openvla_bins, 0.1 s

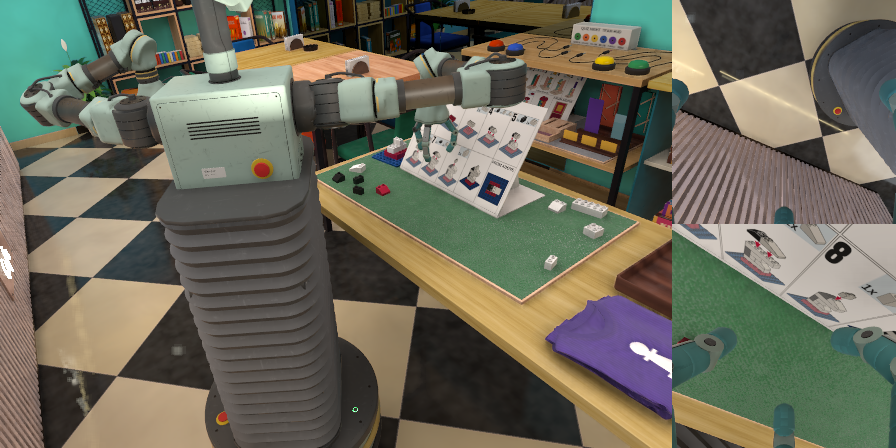R 278 -213 1355, 13 83 54, 55 39 -74, 78, tips 0 -47 147, 41 23 147, -40 23 147. L -507 -273 1394, 10 85 52, 100 -8 -5, 142, tips 0 82 147, 71 -41 147, -71 -41 147. Base. Camera 702, -10 -85 -52

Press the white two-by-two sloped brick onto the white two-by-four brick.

138 139 112 127 129 130 140 128 128 128 128 128 128 128 128 128 128 128 128 128 128 128 255 128 128 128 128 128 128 128 128 128 128 128 128
